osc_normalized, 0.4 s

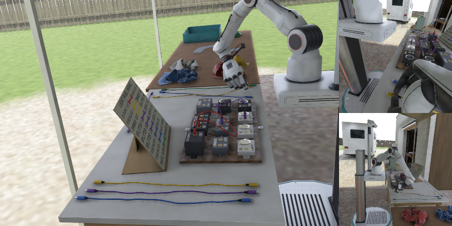R 312 -315 32, -49 1 -87, 3 100 0, 0, tips 25 51 154, 26 78 156, 9 64 89, -14 61 79, -31 59 72. Base. Camera 318 1668 687, 21 -91 -36, -98 -18 -11

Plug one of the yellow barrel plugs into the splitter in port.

[0.177, 0.301, 0.140, -0.132, -0.149, -0.304, 1.00, 0.000, 0.000, 0.000, 0.000, 0.000, 0.000, 0.000, 0.000, 0.000, 0.000, 0.000, 0.000, 0.000, 0.000, 0.000, 0.000, 0.000, 0.000]
